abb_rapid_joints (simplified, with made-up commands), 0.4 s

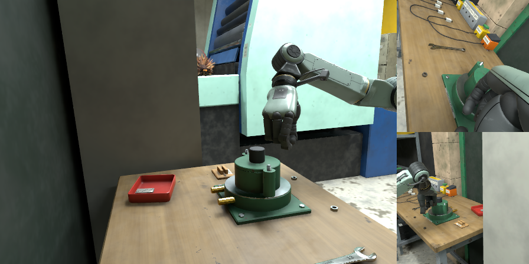R joints 13 14 103 34 -99 -50, 573 15 910, -7 4 -100, 64 76 -1, 11, tips 22 34 128, 23 77 130, 8 52 89, -13 49 79. Torso joints 693. Camera 896 643 1110, -14 -97 -21, -99 15 -5
MoveAbsJ [12.9,13.6,102.8,34.3,-99.4,-50.2], v10, fine, tool0;
g_MoveTo 11.2;
Set_thumb [22.2,34.1,128.2];
Set_index [23.5,76.7,129.9];
Set_middle [8.0,52.2,89.0];
Set_ring [-13.3,48.5,79.1];
Set_torso [692.8];

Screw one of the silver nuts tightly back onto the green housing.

MoveAbsJ [14.7,15.0,91.3,38.0,-100.3,-66.3], v150, fine, tool0;
g_MoveTo 10.8;
Set_thumb [22.2,35.0,128.5];
Set_index [23.4,77.8,130.1];
Set_middle [7.4,52.1,90.2];
Set_ring [-13.3,48.0,80.1];
